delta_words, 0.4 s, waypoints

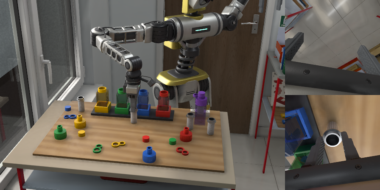R -39 757 1511, 0 100 0, -13 0 -99, 35. L 640 392 1885, 0 100 0, 88 0 48, 110. Base. Camera 847, 0 42 91, 100 0 0

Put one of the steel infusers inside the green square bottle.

R up 14 tipaway 0 close 9 B500500500
